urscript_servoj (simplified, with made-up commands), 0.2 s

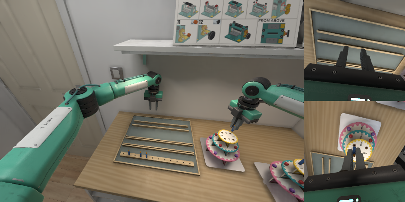R joints 95 55 -90 100 93 -94 -67, 598 -320 201, 0 0 -100, -93 -38 0, 8. L joints 90 15 -92 57 91 -89 43, 755 97 147, 0 0 -100, 2 -100 0, 30. Torso joints 662. Base. Camera 145 12 613, 82 13 -55, 15 -99 0
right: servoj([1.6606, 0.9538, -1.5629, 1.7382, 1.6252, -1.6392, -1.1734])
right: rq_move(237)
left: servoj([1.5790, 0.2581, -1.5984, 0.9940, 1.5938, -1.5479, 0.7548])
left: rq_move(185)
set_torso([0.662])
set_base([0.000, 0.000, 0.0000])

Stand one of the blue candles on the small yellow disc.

right: servoj([1.6557, 0.9542, -1.5647, 1.7419, 1.6187, -1.6336, -1.1696])
right: rq_move(243)
set_base([0.000, 0.000, 0.0002])
